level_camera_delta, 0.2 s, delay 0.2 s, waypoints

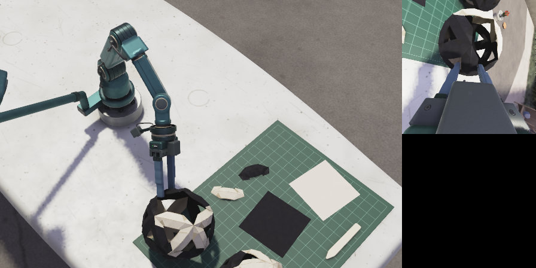R -94 1156 658, 3 74 -67, -48 -58 -66, 43. Camera 2027, 0 81 59, 100 0 0

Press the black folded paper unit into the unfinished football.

R498493508499500499500
